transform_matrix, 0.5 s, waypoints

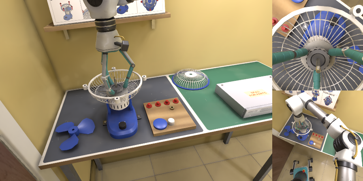R 620 -142 147, 0 1 -100, 41 91 0, 48, tips 0 -30 199, 26 17 200, -28 14 200. Base. Camera 182 63 454, 69 -45 -57, -59 -80 -8
matrix: -0.911 0.412 -0.001 0.620 0.412 0.911 0.005 -0.142 0.003 0.004 -1.000 0.147; gripper: 0.048; thumb: 0.000 -0.030 0.199; index: 0.026 0.017 0.200; middle: -0.028 0.014 0.200
base: 0.000 0.000 0.000

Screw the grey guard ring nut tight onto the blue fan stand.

matrix: -0.620 -0.785 -0.008 0.620 -0.785 0.620 0.001 -0.141 0.004 0.007 -1.000 0.148; gripper: 0.055; thumb: 0.000 -0.033 0.199; index: 0.028 0.018 0.199; middle: -0.030 0.016 0.200
